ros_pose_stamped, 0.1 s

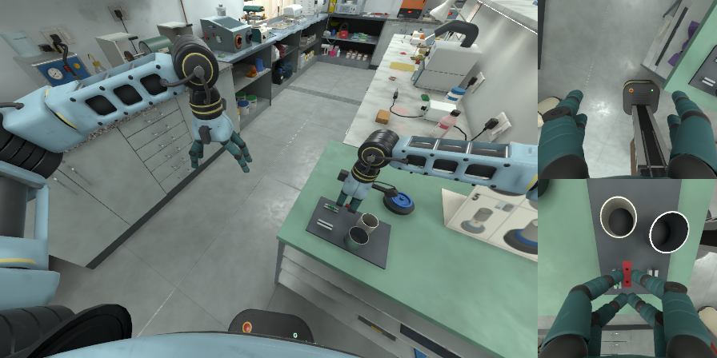R 465 -192 101, 0 0 -100, -92 40 0, 6, tips 19 -11 130, 19 11 130, -19 6 130, -19 -6 130. L 451 170 257, 0 0 -100, 0 -100 0, 112, tips 19 66 131, 19 -66 131, -19 -66 131, -19 66 131. Base. Camera 131 9 577, 65 8 -76, 12 -99 0
right_pose: {position: {x: 0.4651, y: -0.1923, z: 0.1013}, orientation: {x: -0.547, y: 0.837, z: 0.000, w: 0.002}}
right_gripper: {position: 0.0060}
right_thumb: {thumb_x: 0.0186, thumb_y: -0.0112, thumb_z: 0.1301}
right_index: {index_x: 0.0186, index_y: 0.0111, index_z: 0.1301}
right_middle: {middle_x: -0.0186, middle_y: 0.0059, middle_z: 0.1301}
right_ring: {ring_x: -0.0186, ring_y: -0.0059, ring_z: 0.1301}
left_pose: {position: {x: 0.4507, y: 0.1696, z: 0.2573}, orientation: {x: 1.000, y: 0.001, z: -0.001, w: 0.000}}
left_gripper: {position: 0.1117}
left_thumb: {thumb_x: 0.0186, thumb_y: 0.0661, thumb_z: 0.1310}
left_index: {index_x: 0.0186, index_y: -0.0661, index_z: 0.1310}
left_middle: {middle_x: -0.0186, middle_y: -0.0661, middle_z: 0.1310}
left_ring: {ring_x: -0.0186, ring_y: 0.0662, ring_z: 0.1310}
base: {forward: 0.0000, left: 0.0000, turn_left: 0.000}

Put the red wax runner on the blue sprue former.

right_pose: {position: {x: 0.4956, y: -0.2596, z: 0.1077}, orientation: {x: -0.536, y: 0.844, z: -0.005, w: 0.004}}
right_gripper: {position: 0.0000}
right_thumb: {thumb_x: 0.0186, thumb_y: -0.0076, thumb_z: 0.1287}
right_index: {index_x: 0.0186, index_y: 0.0046, index_z: 0.1277}
right_middle: {middle_x: -0.0186, middle_y: -0.0019, middle_z: 0.1263}
right_ring: {ring_x: -0.0186, ring_y: 0.0019, ring_z: 0.1263}
left_pose: {position: {x: 0.4507, y: 0.1694, z: 0.2573}, orientation: {x: 1.000, y: 0.001, z: 0.000, w: 0.000}}
